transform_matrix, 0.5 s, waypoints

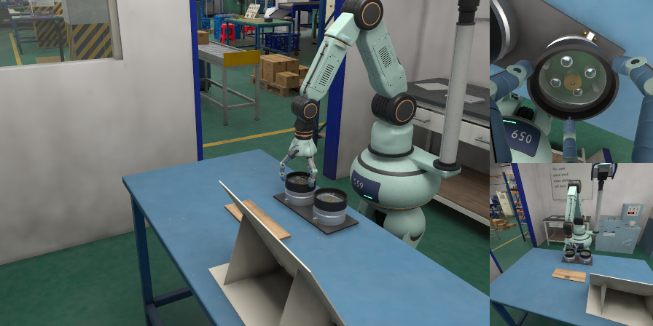R 358 -36 97, 0 1 -100, -1 -100 -1, 101, tips 0 -57 147, 54 27 146, -52 26 146. Base. Camera 1201 1089 749, -44 -81 -39, -88 48 0
matrix: 1.000 -0.014 0.005 0.358 -0.014 -1.000 0.005 -0.036 0.004 -0.005 -1.000 0.097; gripper: 0.101; thumb: 0.000 -0.057 0.147; index: 0.054 0.027 0.146; middle: -0.052 0.026 0.146
base: 0.000 0.000 0.000

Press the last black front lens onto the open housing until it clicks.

matrix: 1.000 -0.013 -0.004 0.357 -0.013 -1.000 0.006 -0.035 -0.004 -0.006 -1.000 0.101; gripper: 0.086; thumb: 0.000 -0.025 0.142; index: 0.006 0.003 0.134; middle: -0.006 0.004 0.133
